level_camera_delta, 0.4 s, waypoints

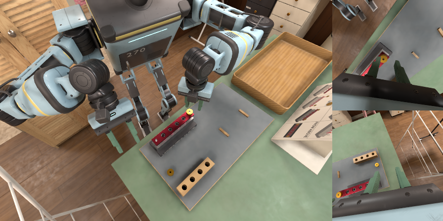R -131 460 175, 29 81 -50, -83 -4 -55, 44. L 81 554 359, 3 100 -4, 93 -4 -35, 38. Base. Camera 702, -4 85 52, 100 5 0

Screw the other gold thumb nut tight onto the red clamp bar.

R551578485518461526500 L619456545466499482500 B500500500
